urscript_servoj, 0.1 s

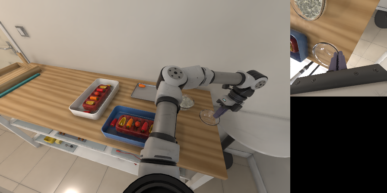R joints -10 104 100 81 71 101 81, 711 -237 76, -17 28 -95, 47 -82 -33, 3. Torso joints 674. Base. Head 16 43. Camera 250 22 561, 71 20 -68, 27 -96 0
servoj([-0.1686, 1.8101, 1.7411, 1.4202, 1.2435, 1.7697, 1.4065])
rq_move(247)
set_torso([0.674])
set_base([0.000, 0.000, 0.0000])
set_head([0.2728, 0.7494])

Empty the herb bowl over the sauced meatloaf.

servoj([-0.1549, 1.7566, 1.7841, 1.4173, 1.2867, 1.7261, 1.4013])
rq_move(255)
set_base([0.000, 0.000, 0.0003])
set_head([0.2718, 0.7491])
